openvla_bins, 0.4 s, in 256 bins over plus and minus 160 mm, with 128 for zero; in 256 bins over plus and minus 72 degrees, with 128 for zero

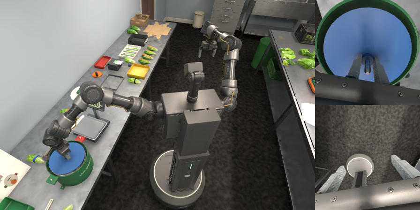R 409 -415 1476, -2 68 73, 99 -10 12, 110. L -542 303 1049, -2 68 73, -83 -41 36, 27. Base. Camera 1146, 2 -68 -73

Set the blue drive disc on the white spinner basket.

128 128 128 128 128 128 255 128 133 134 128 128 128 0 128 128 128
